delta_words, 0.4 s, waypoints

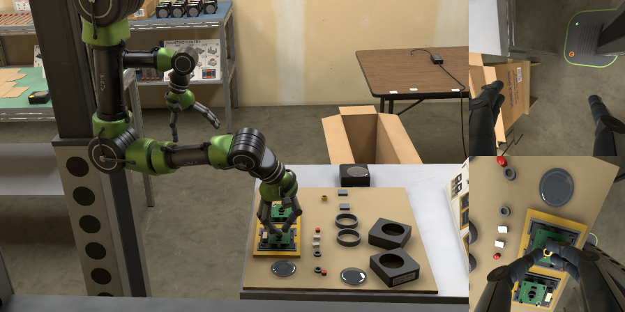R 60 772 1132, -1 100 -1, -96 -1 -26, 6, tips 0 -14 145, 12 7 144, -12 12 146. L -172 731 1646, 34 94 -4, -94 34 11, 126, tips 0 75 145, 12 -74 147, -12 -74 147. Base. Camera 1762, -3 45 89, 100 6 0

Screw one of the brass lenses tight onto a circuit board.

R down 1 away 2 ccw 59 open 4t500501500i500510502m500499500 L right 0 B500500500
